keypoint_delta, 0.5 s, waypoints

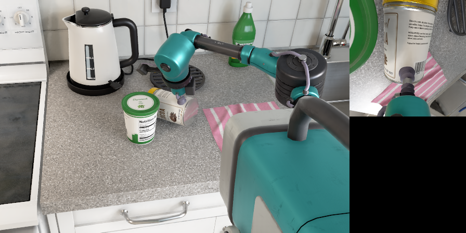R 45 596 863, 16 91 37, 13 -39 91, 0. Camera 685, 3 60 80, 100 -5 0

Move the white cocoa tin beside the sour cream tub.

R530511465503500498505500497
